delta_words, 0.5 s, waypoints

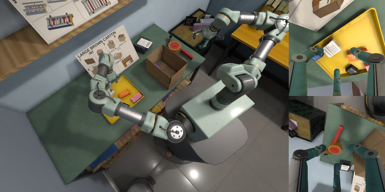R 357 732 743, -19 94 29, -84 0 -54, 65, tips 0 -40 147, 35 20 147, -35 20 146. L -284 849 471, -15 98 -12, 75 19 63, 78, tips 0 47 146, 41 -24 146, -40 -23 146. Base. Camera 1782, -4 91 40, 100 5 0

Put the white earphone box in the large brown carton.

R right 0t500499501i500500500m500500500 L left 38 down 26 near 26 ccw 11 open 1t500500500i500500500m500500500 B500500500
